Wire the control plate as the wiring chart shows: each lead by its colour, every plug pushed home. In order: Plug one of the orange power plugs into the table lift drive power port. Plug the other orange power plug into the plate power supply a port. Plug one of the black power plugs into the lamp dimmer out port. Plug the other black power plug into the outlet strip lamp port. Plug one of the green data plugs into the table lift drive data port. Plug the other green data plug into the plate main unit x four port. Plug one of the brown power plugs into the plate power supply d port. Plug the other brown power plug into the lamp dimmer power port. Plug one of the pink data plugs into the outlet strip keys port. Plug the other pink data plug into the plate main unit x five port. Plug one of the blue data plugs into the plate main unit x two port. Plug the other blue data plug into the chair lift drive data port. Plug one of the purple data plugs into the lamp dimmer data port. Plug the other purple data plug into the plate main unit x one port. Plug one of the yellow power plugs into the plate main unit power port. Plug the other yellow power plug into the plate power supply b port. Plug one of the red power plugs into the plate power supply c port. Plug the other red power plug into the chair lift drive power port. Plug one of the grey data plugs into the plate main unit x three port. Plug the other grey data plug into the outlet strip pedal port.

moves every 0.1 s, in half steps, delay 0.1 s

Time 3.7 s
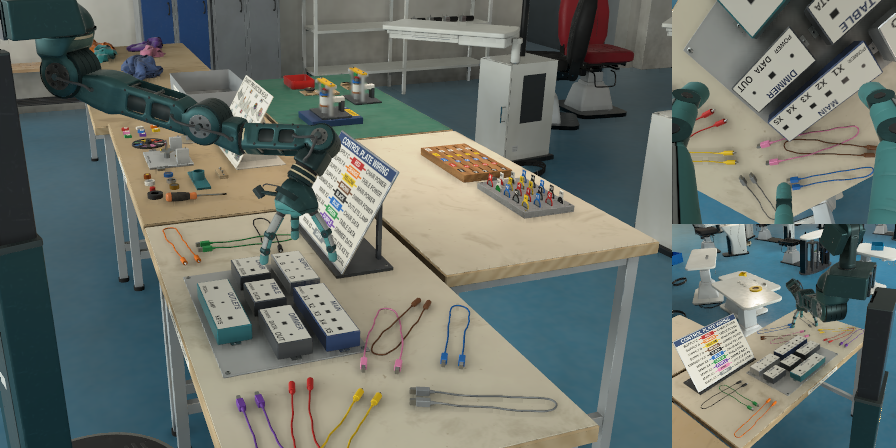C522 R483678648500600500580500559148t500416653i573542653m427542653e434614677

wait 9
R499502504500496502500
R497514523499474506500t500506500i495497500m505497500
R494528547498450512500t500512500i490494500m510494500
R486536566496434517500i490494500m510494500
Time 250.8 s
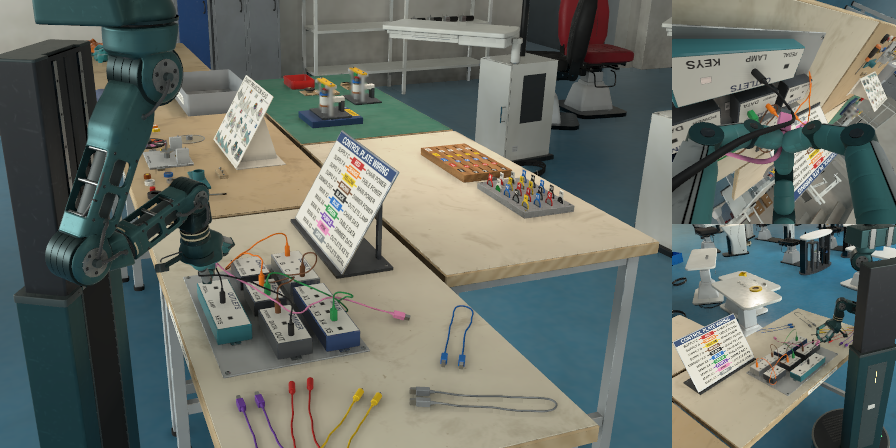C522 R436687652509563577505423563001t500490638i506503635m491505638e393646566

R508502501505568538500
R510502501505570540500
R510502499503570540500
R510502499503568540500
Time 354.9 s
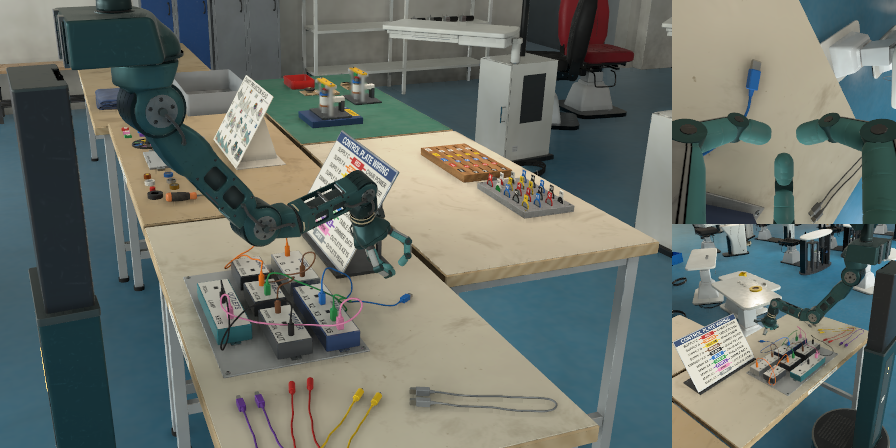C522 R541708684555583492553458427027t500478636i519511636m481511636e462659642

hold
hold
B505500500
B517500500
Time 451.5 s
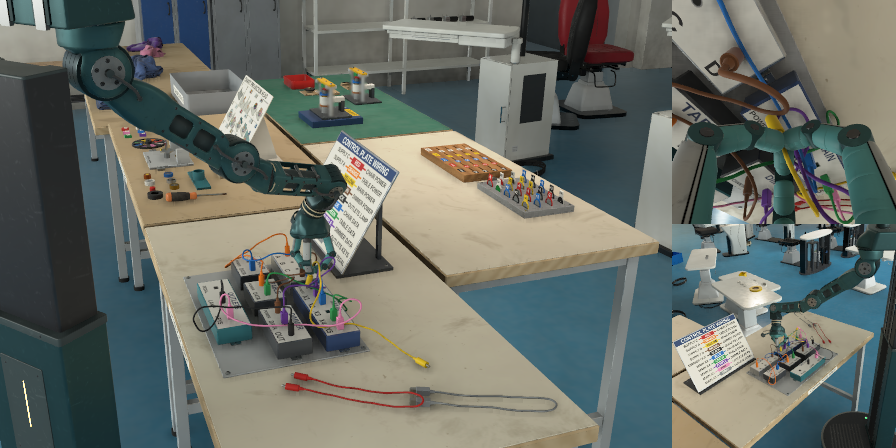C522 R490712688505599484576486437000t500492635i506503638m492505636e450628652

R511500493
R511500495
R511500495
R504500498
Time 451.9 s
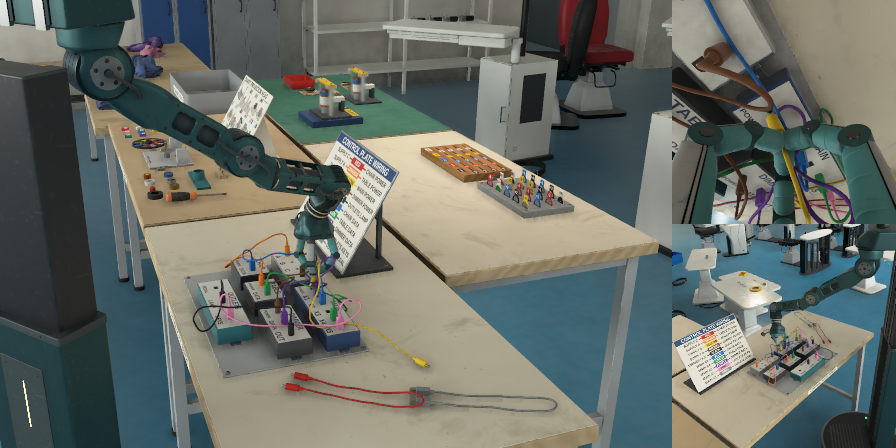C522 R493712687505599484576486437000t500492635i506503638m492505637e453624652

R496498502
R491500505
R489498507
R489498509t500503499i491495493m507496495
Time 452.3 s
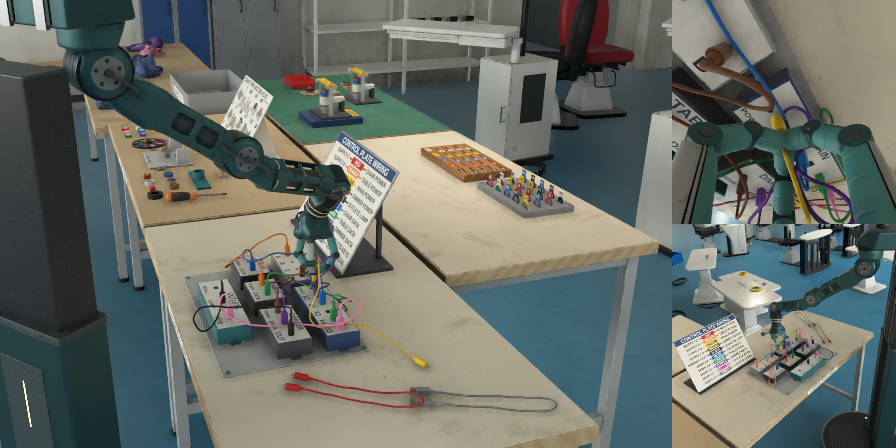C522 R492711687505599484576486437000t500491635i506503638m492505637e452625652

R487498510t500504498i490494492m508495494
R491498505t500505497i489494491m509495493
hold
hold
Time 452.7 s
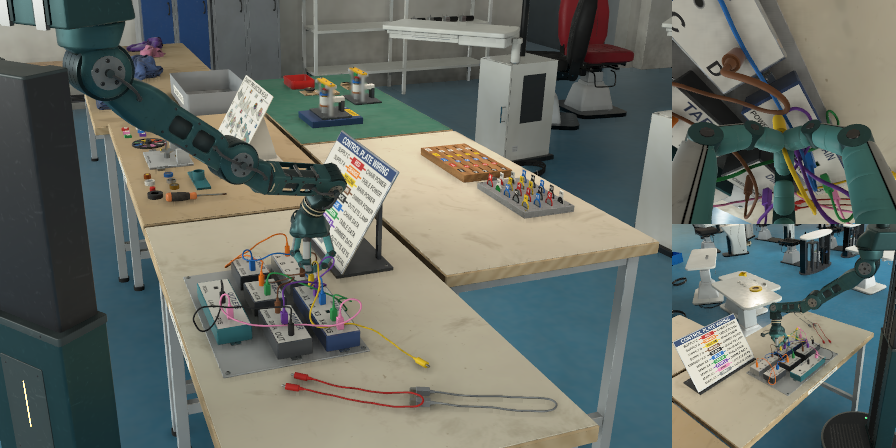C522 R490711689505599484576486437000t500492635i506503638m492505637e450628651

hold
R504500499
R508502497
R511502493
R513502488
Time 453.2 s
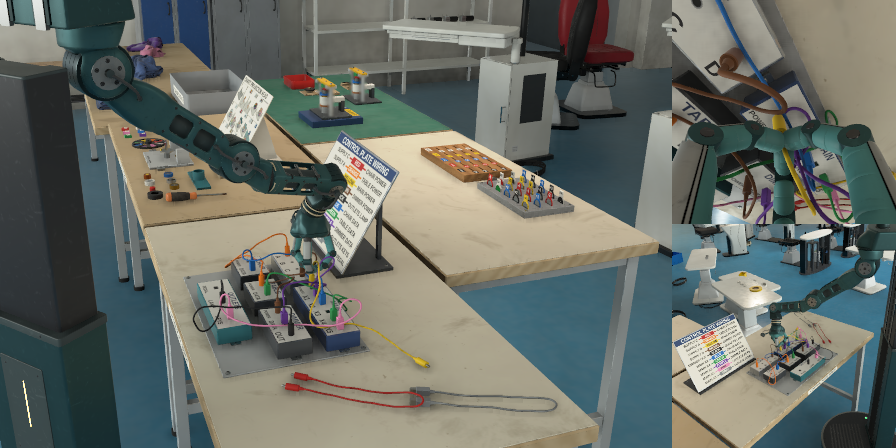C522 R491711688505599484576486437000t500492635i506503638m492505637e451627652

R512500486
R512500486
R503500496
R497498504
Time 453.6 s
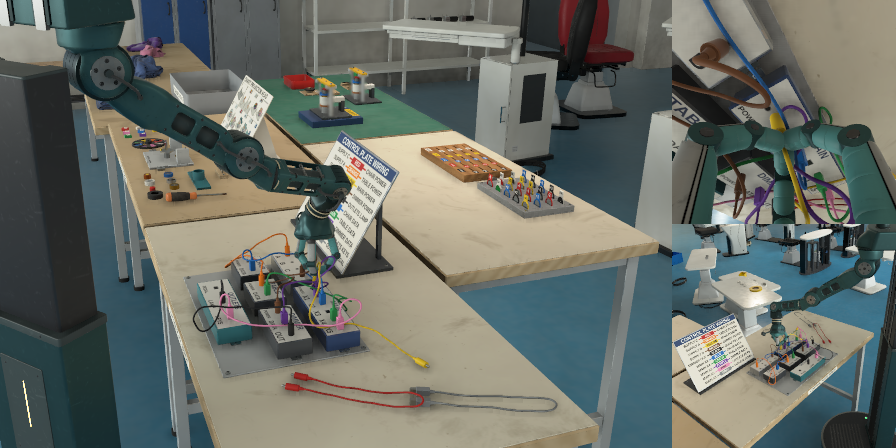C522 R493711686505599485576486437000t500492635i506503638m492505637e453625651

R491498509
R491498509
R491498507
R493498507
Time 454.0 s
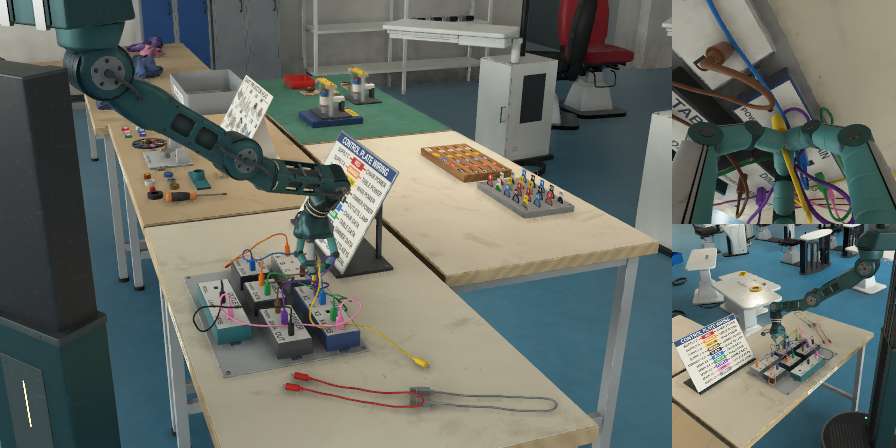C522 R492711687505599484576486437000t500492635i506503638m492505637e452626651

R495498507
R495498507
R497498504
hold
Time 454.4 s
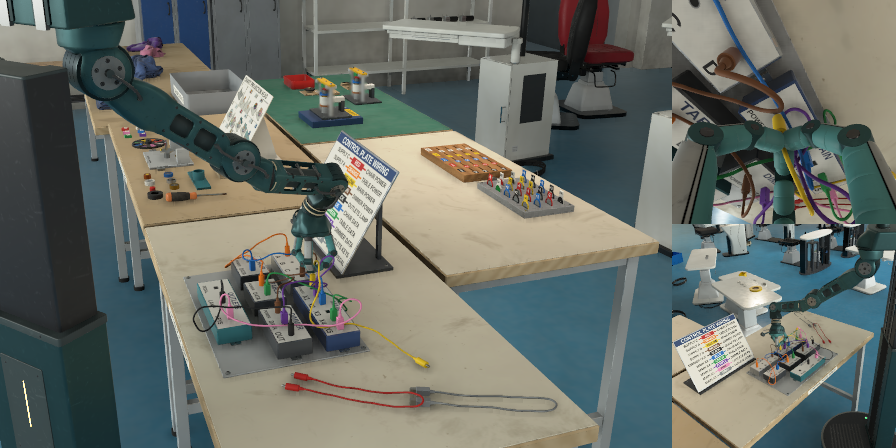C522 R491711689505599484576486437000t500492635i506503638m492505637e450627652

hold
R507482509500512498500
R514466514498526496500
R507470511496538497500
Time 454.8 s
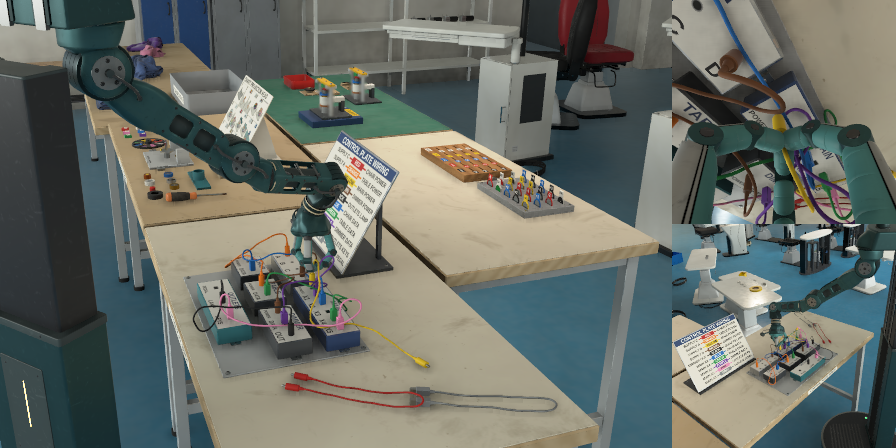C522 R491709689505599484574486435000t500492635i506503638m492505637e450628652

R494490501494544499500
R487508492494536499500
R488518487496522499500
R493522491
